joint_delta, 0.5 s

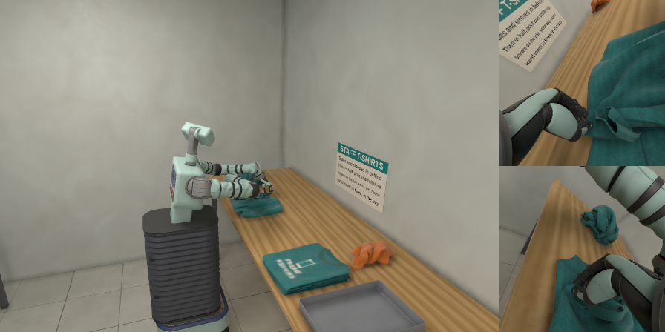R joints 89 9 -79 96 66 -76 79, 373 204 45, 0 0 -100, 57 82 0, 0, tips 13 37 102, 18 47 105, 4 46 104. L joints 55 51 -36 89 84 -73 24, 607 206 44, 0 0 -100, -82 57 0, 0, tips 14 -34 102, 18 -47 105, 3 -46 104. Torso joints 195. Base. Camera -139 -1845 960, 27 91 -31, 96 -29 -1

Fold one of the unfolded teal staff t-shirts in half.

R514524513536524480513500t501513494i499489496m500497499 L521503496515510475532499t501486494i500511495m500504498 B500500500
